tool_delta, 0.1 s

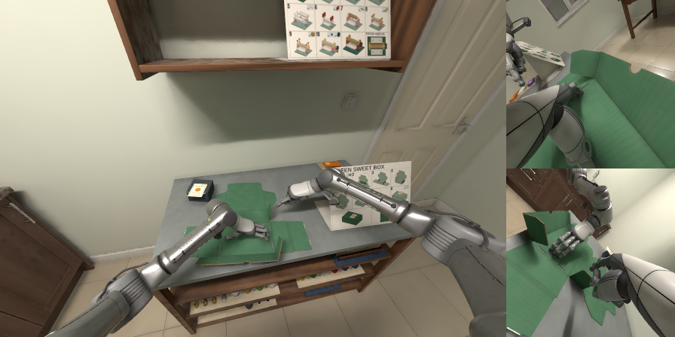R 181 606 549, -14 96 26, -99 -14 -4, 0, tips 27 86 101, 31 119 131, 5 43 70, -11 41 63. L -29 721 426, 0 100 1, -100 0 -3, 104, tips 6 40 114, 24 -142 112, 6 -143 112, -12 -143 108. Base. Camera 715, 0 59 81, 100 0 0

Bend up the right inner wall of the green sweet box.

R522454492501501499500t500500500i500500500m501500499r500500500 L502501510500501500500t500494505i500500500m500507504r500500500 B500500500
